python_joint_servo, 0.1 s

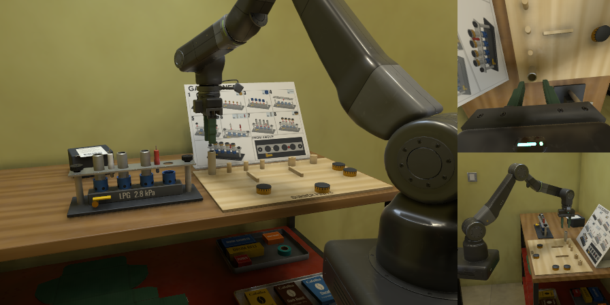R joints -38 51 57 1 72 113, 596 333 120, -1 0 -100, -97 -25 1, 37. Torso joints 435. Base. Camera -409 337 325, 97 -6 -24, -6 -100 -1
arm.servo_j([-0.655, 0.887, 1.003, 0.009, 1.258, 1.973])
arm.gripper.move(0.037)
torso.move(0.435)
base.move(0.000, 0.000, 0.000)

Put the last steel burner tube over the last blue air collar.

arm.servo_j([-0.650, 0.906, 1.010, 0.006, 1.229, 1.969])
